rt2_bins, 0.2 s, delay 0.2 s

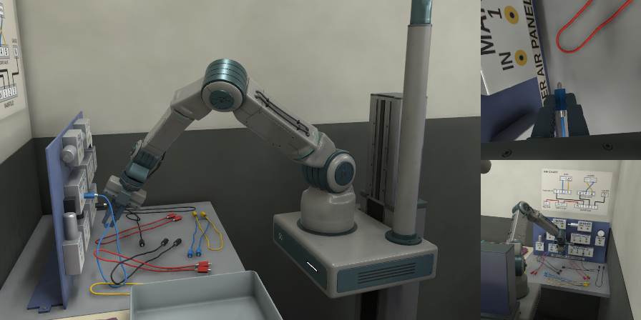R 631 -228 93, 50 -12 -86, -85 14 -52, 13. Base. Camera 648 1034 555, -30 -92 -23, -95 31 -1

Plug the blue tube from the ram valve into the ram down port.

0 125 140 161 109 144 182 254 128 128 128
